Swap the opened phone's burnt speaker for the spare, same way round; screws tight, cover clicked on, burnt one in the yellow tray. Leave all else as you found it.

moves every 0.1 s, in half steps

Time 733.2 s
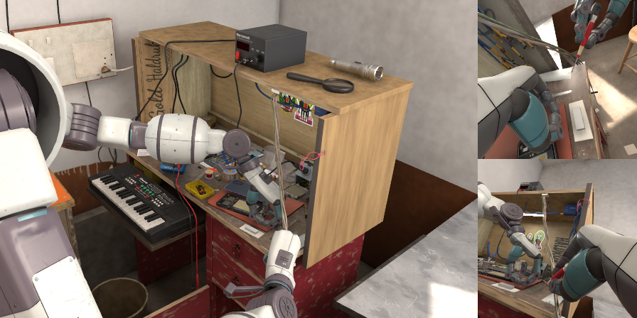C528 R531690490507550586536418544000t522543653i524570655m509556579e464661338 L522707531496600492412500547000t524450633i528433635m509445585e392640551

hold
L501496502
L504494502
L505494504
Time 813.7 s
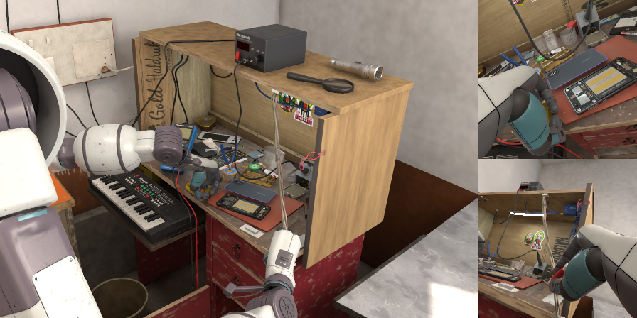C528 R531690490507550586536418544000t522543653i524570655m509556579e464661338 L480705563510599493444500417000t524456633i527428635m509446593e343657543

L508500497
L515502497
L519502497
L518502498
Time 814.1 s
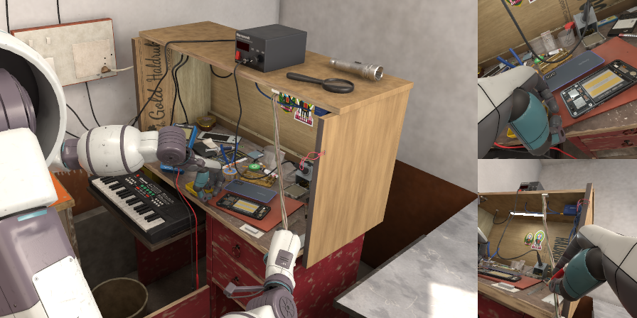C528 R531690490507550586536418544000t522543653i524570655m509556579e464661338 L483705563510599493443500417000t524456633i527428635m509446593e346658543

L511504498
L503506498
hold
hold
hold
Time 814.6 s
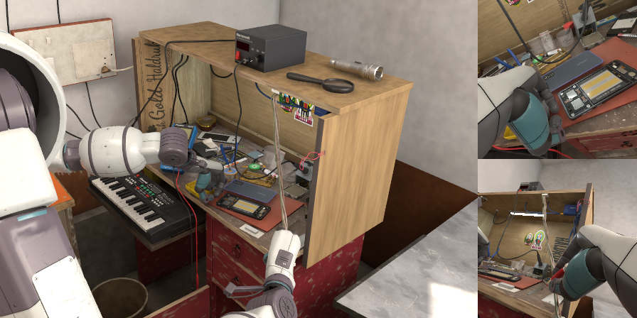C528 R531690490507550586536418544000t522543653i524570655m509556579e464661338 L484706563510599493444500417000t524456633i527428635m509446593e347658542

hold
L500504500
L501506502
L501508502
L501506502e502496506
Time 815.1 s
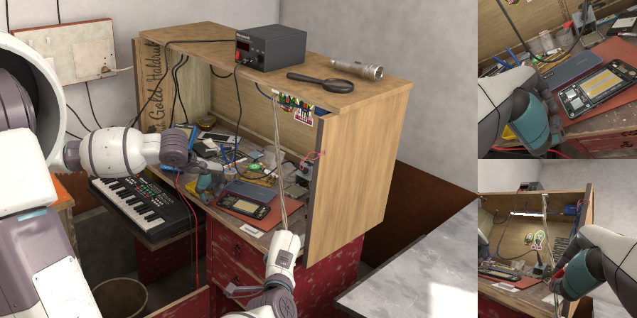C528 R531690490507550586536418544000t522543653i524570655m509556579e464661338 L484707563510599493444500417000t524456633i527428635m509446593e347659542

L500506500
hold
L499504498
L500504500
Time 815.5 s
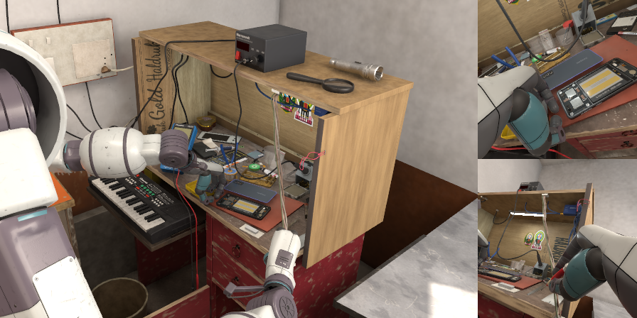C528 R531690490507550586536418544000t522543653i524570655m509556579e464661338 L484707563510599493444500417000t524456633i527428635m509446593e347658543

L500504500
L500500500
hold
hold
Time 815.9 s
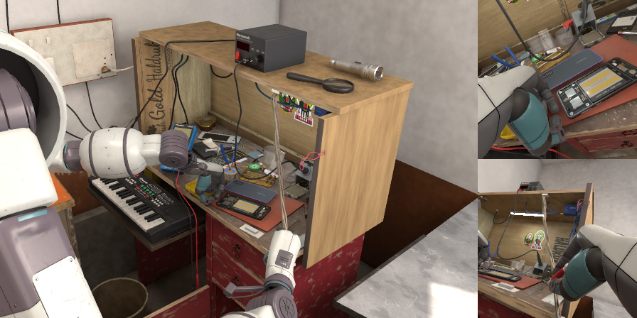C528 R531690490507550586536418544000t522543653i524570655m509556579e464661338 L484708563510599493444500417000t524455633i527428635m509446593e347658543

hold
hold
hold
hold
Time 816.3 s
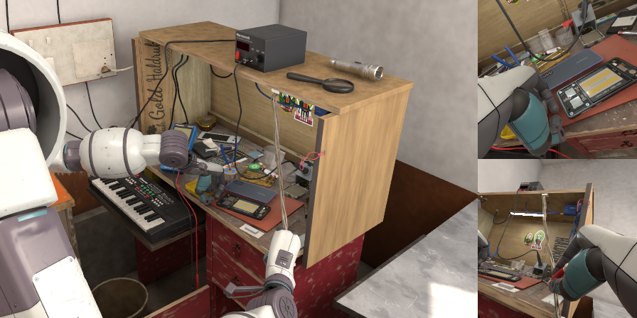C528 R531690490507550586536418544000t522543653i524570655m509556579e464661338 L484708563510599493444500417000t524455633i527428635m509446593e347658543

hold
hold
hold
hold
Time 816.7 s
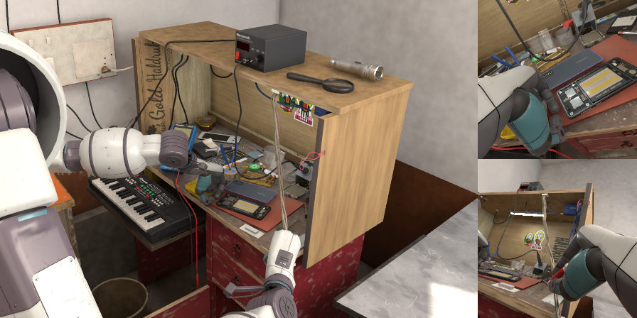C528 R531690490507550586536418544000t522543653i524570655m509556579e464661338 L484708563510599493444500417000t524455633i527428635m509446593e347658543

hold
hold
hold
hold
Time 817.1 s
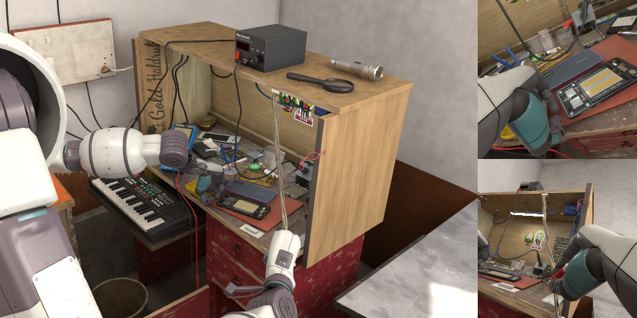C528 R531690490507550586536418544000t522543653i524570655m509556579e464661338 L484708563510599493444500417000t524455633i527428635m509446593e347658543

hold
hold
hold
hold
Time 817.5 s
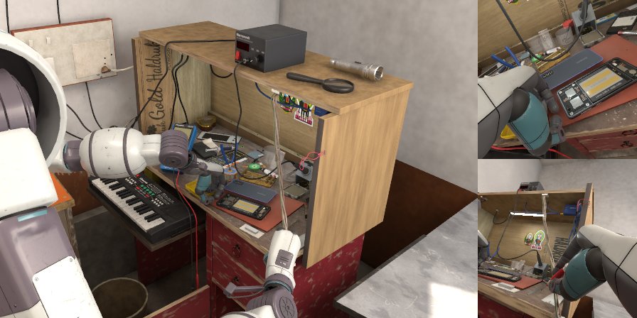C528 R531690490507550586536418544000t522543653i524570655m509556579e464661338 L484708563510599493444500417000t524455633i527428635m509446593e347658543

hold
hold
hold
hold
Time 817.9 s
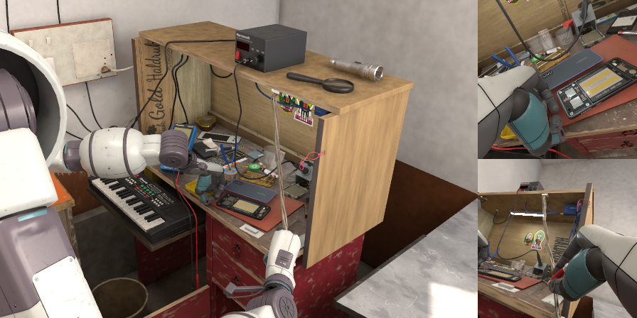C528 R531690490507550586536418544000t522543653i524570655m509556579e464661338 L484708563510599493444500417000t524455633i527428635m509446593e347658543

hold
hold
hold
hold
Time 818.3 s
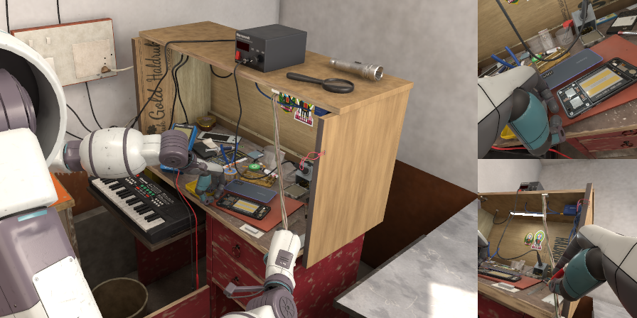C528 R531690490507550586536418544000t522543653i524570655m509556579e464661338 L484708563510599493444500417000t524455633i527428635m509446593e347658543

hold
hold
hold
hold
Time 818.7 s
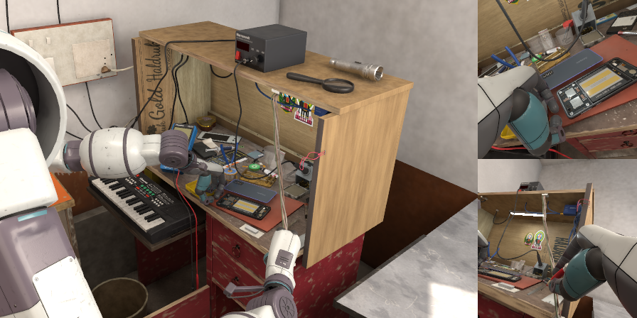C528 R531690490507550586536418544000t522543653i524570655m509556579e464661338 L484708563510599493444500417000t524455633i527428635m509446593e347658543

hold
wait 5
L500498500
hold
hold
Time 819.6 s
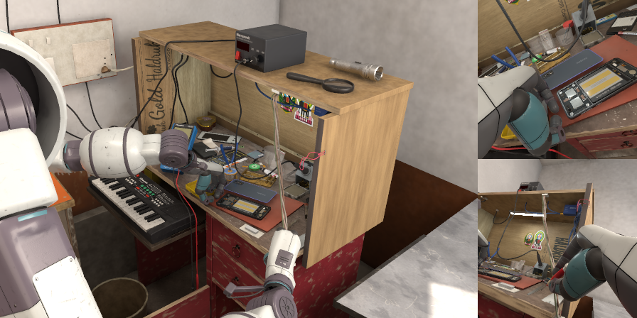C528 R531690490507550586536418544000t522543653i524570655m509556579e464661338 L484707563510599493444500417000t524455633i527428635m509446593e347658543

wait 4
Rt501509497
L499500503
hold
L500500500
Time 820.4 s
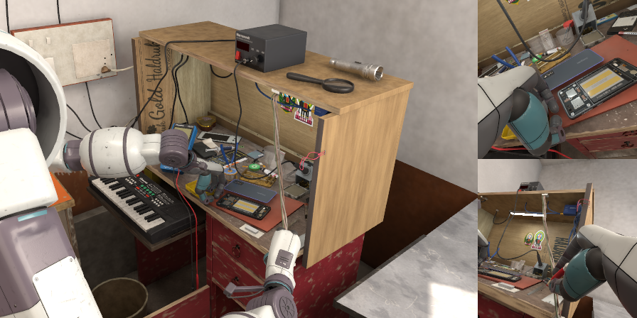C528 R531690490507550586536418544000t521543653i524570655m509556579e464661338 L484707563510599493444500417000t524455633i527428635m509446593e347658543

hold
hold
L499500498
hold
hold
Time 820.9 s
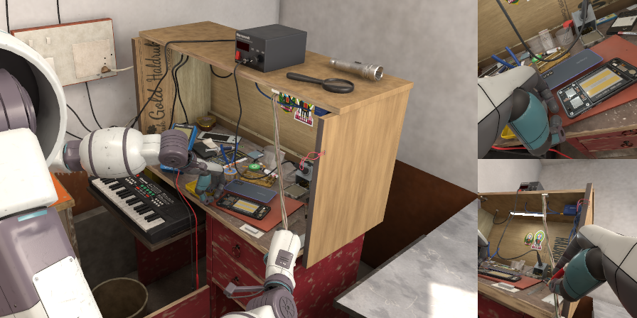C528 R531690490507550586536418544000t521543653i524570655m509556579e464661338 L484707563510599493444500417000t524455633i527428635m509446593e347658543

hold
hold
hold
hold
L502502499
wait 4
L498500501
hold
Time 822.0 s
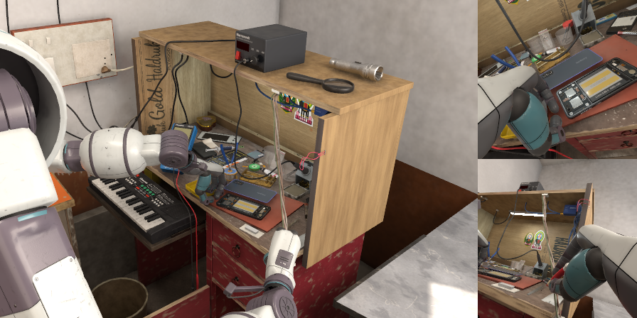C528 R531690490507550586536418544000t521543653i524570655m509556579e464661338 L484708563510599493444500417000t524455633i527428635m509446593e347658543

hold
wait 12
L500498500
hold
hold
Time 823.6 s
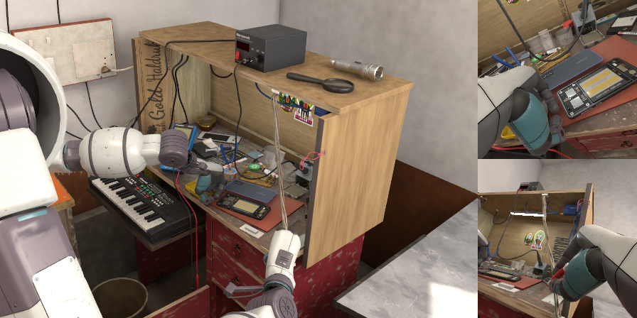C528 R531690490507550586536418544000t521543653i524570655m509556579e464661338 L484707563510599493444500417000t524455633i527428635m509446593e347658543

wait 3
L500498500
L500500500
L500502500
hold
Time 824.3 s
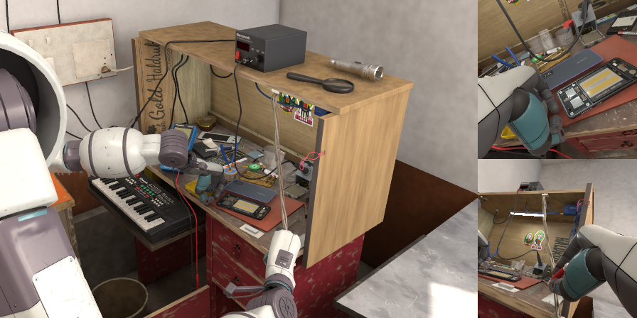C528 R531690490507550586536418544000t521543653i524570655m509556579e464661338 L484707563510599493444500417000t524455633i527428635m509446593e347658543

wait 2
Lt500497500i500503500
Lt500495500i500505500
Li500505500
Lt500496500i501504500
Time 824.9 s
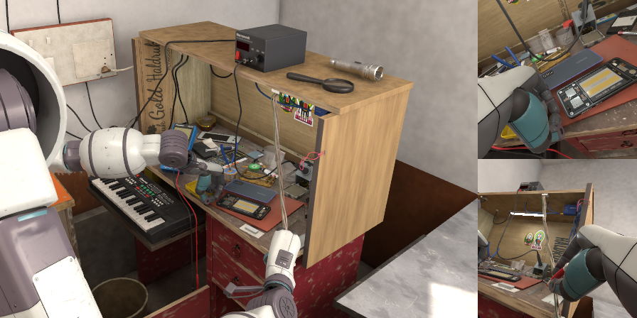C528 R531690490507550586536418544000t521543653i524570655m509556579e464661338 L484707563510599493444500417000t524451633i527432635m509446593e347658543

Lt500501500i500501500
Lt500498499i500503499m500500497
Lm500501496
Lm500501496
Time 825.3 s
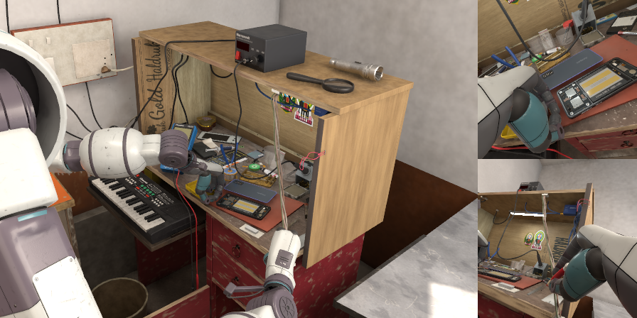C528 R531690490507550586536418544000t521543653i524570655m509556579e464661338 L484707563510599493444500417000t524451633i528434635m509446590e347658543

Lm500500496
hold
Lm500499497
hold
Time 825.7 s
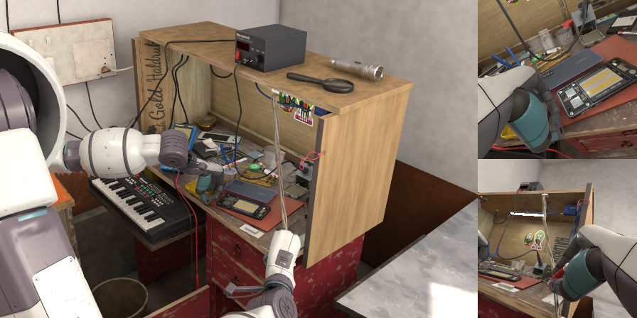C528 R531690490507550586536418544000t521543653i524570655m509556579e464661338 L484707563510599493444500417000t524451633i528434635m509445586e347658543

hold
L500498500
L500496500
L500494500
hold
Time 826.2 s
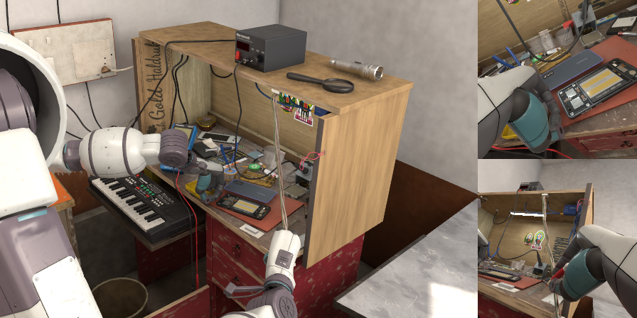C528 R531690490507550586536418544000t521543653i524570655m509556579e464661338 L484707563510599493444500417000t524451633i528434635m509445585e347658543

L494496499m500500499
L491496497m500500498
L488496496
L489496498
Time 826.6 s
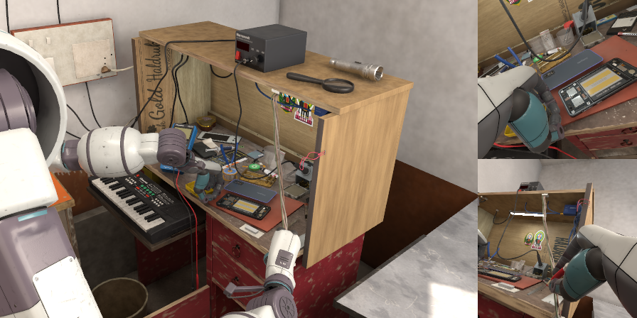C528 R531690490507550586536418544000t521543653i524570655m509556579e464661338 L482706562510599493444500417000t524451633i528434635m509445584e346658543

L493498500
hold
Lm500500501
hold
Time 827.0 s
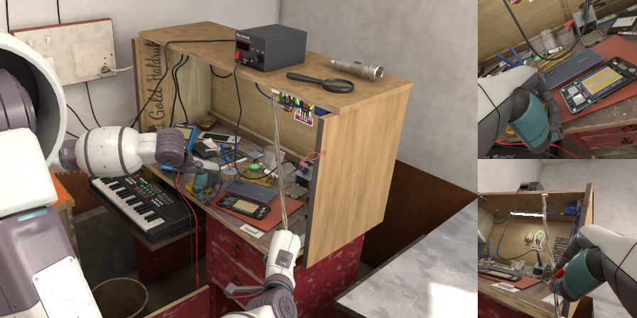C528 R531690490507550586536418544000t521543653i524570655m509556579e464661338 L481706562510599493444500417000t524451633i528434635m509445583e345658543

hold
Lm500500501
hold
hold
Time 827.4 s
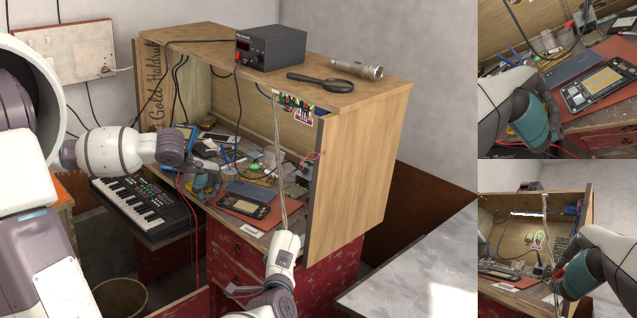C528 R531690490507550586536418544000t521543653i524570655m509556579e464661338 L481706562510599493444500417000t524451633i528434635m509445585e345658543

hold
hold
hold
hold
